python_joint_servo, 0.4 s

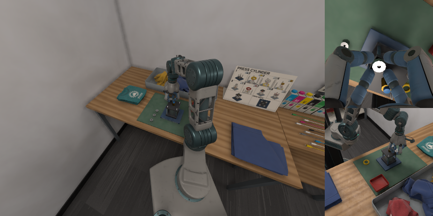R joints 21 -27 15 104 0 61 147, 582 -19 152, 0 0 -100, -77 -64 0, 31, tips 0 -25 157, 25 0 157, 0 25 158, -25 0 158. Torso joints 584. Base. Camera 16 149 732, 64 -12 -76, -18 -98 0
arm.servo_j([0.366, -0.475, 0.256, 1.820, 0.001, 1.066, 2.562])
arm.gripper.move(0.031)
arm.move_thumb(0.000, -0.025, 0.157)
arm.move_index(0.025, 0.000, 0.157)
arm.move_middle(0.000, 0.025, 0.158)
arm.move_ring(-0.025, 0.000, 0.158)
torso.move(0.584)
base.move(0.000, 0.000, 0.000)

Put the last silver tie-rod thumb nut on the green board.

arm.gripper.move(0.017)
arm.move_thumb(0.000, -0.020, 0.157)
arm.move_index(0.018, 0.000, 0.157)
arm.move_middle(0.000, 0.020, 0.158)
arm.move_ring(-0.019, 0.000, 0.158)
